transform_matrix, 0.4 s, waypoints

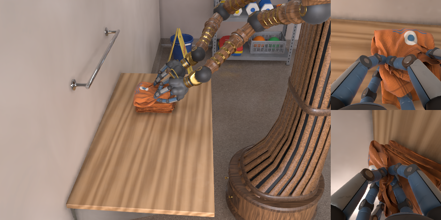R 738 -102 105, 82 18 -54, -50 69 -52, 3, tips 0 -7 180, 17 4 179, 2 15 181, -16 1 180. L 731 31 103, 82 -16 -55, 30 -69 66, 3, tips 0 14 179, 12 2 180, -2 -10 180, -13 -2 179. Base. Camera 668 1550 1080, 1 -82 -57, -100 0 -3
right matrix: -0.280 -0.501 0.819 0.738 -0.702 0.688 0.181 -0.102 -0.654 -0.524 -0.545 0.105; gripper: 0.003; thumb: 0.000 -0.007 0.180; index: 0.017 0.004 0.179; middle: 0.002 0.015 0.181; ring: -0.016 0.001 0.180
left matrix: 0.486 0.298 0.822 0.731 0.701 -0.694 -0.162 0.031 0.522 0.655 -0.546 0.103; gripper: 0.003; thumb: 0.000 0.014 0.179; index: 0.012 0.002 0.180; middle: -0.002 -0.010 0.180; ring: -0.013 -0.002 0.179
base: 0.000 0.000 0.000

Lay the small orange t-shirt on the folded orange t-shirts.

right matrix: -0.271 -0.496 0.825 0.733 -0.703 0.687 0.182 -0.104 -0.657 -0.531 -0.535 0.093; gripper: 0.000; thumb: 0.000 0.020 0.161; index: -0.018 0.000 0.154; middle: 0.000 -0.023 0.152; ring: 0.020 0.000 0.153
left matrix: 0.479 0.291 0.828 0.720 0.704 -0.691 -0.165 0.034 0.524 0.662 -0.536 0.092; gripper: 0.000; thumb: 0.000 -0.012 0.162; index: -0.024 0.000 0.152; middle: 0.000 0.029 0.151; ring: 0.021 0.000 0.153
